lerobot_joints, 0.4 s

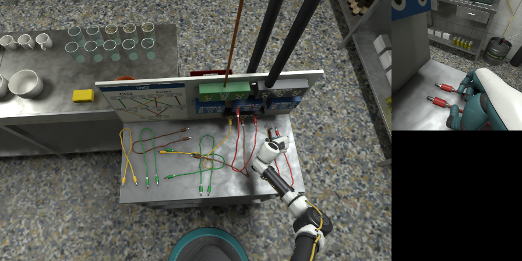R joints -11 50 75 5 -69 141, 295 -709 871, 38 -26 -88, -58 -82 -1, 13, tips 17 27 106, 17 67 107, 6 44 75, -10 40 66, -22 39 60. Torso joints 444. Base. Camera 276 -160 2003, 26 -24 -93, -69 -72 -1
{"j1.pos": -11.1, "j2.pos": 49.7, "j3.pos": 74.7, "j4.pos": 4.8, "j5.pos": -69.3, "j6.pos": 140.5, "grip.pos": 14, "thumb_x.pos": 17.4, "thumb_y.pos": 27.1, "thumb_z.pos": 106.4, "index_x.pos": 17.3, "index_y.pos": 66.8, "index_z.pos": 107.4, "middle_x.pos": 6.3, "middle_y.pos": 43.8, "middle_z.pos": 74.6, "ring_x.pos": -10.1, "ring_y.pos": 39.8, "ring_z.pos": 66.2, "little_x.pos": -21.7, "little_y.pos": 38.7, "little_z.pos": 59.9, "t1.pos": 444.3, "forward.pos": 0.0, "left.pos": 0.0, "turn_left.pos": 0.0}

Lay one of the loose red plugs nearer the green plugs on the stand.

{"j1.pos": -7.6, "j2.pos": 47.7, "j3.pos": 71.3, "j4.pos": 2.9, "j5.pos": -68.4, "j6.pos": 138.3, "grip.pos": 14, "thumb_x.pos": 17.4, "thumb_y.pos": 26.8, "thumb_z.pos": 106.0, "index_x.pos": 17.2, "index_y.pos": 67.3, "index_z.pos": 107.3, "middle_x.pos": 6.3, "middle_y.pos": 43.9, "middle_z.pos": 74.6, "ring_x.pos": -10.1, "ring_y.pos": 39.9, "ring_z.pos": 66.0, "little_x.pos": -21.4, "little_y.pos": 38.7, "little_z.pos": 60.0, "t1.pos": 444.3, "forward.pos": 0.0, "left.pos": 0.0, "turn_left.pos": 0.0}
